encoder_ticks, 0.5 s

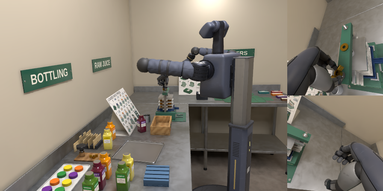R joints 124 76 -110 116 87 -65 27, 500 -320 1167, 0 0 -100, 97 26 0, 52, tips 15 13 124, 21 80 125, 4 80 125, -13 81 122, -27 83 109. L joints 99 27 -96 115 62 -67 66, 486 -15 1084, 0 0 -100, -87 50 0, 6, tips 16 -32 124, 16 -61 126, 7 -45 63, -10 -43 56, -22 -42 51. Torso joints 762. Base. Camera -547 1422 1414, 64 -74 -21, -76 -65 -5
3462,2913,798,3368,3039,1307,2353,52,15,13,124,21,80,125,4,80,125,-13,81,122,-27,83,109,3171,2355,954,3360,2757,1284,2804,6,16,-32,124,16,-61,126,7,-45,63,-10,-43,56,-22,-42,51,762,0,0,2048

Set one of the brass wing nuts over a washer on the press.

3462,2913,798,3367,3039,1308,2353,52,15,13,124,21,80,125,4,80,125,-13,81,122,-28,83,109,3160,2356,949,3360,2744,1293,2801,0,17,-43,120,18,-50,122,7,-45,63,-10,-43,55,-21,-42,51,762,0,0,2048
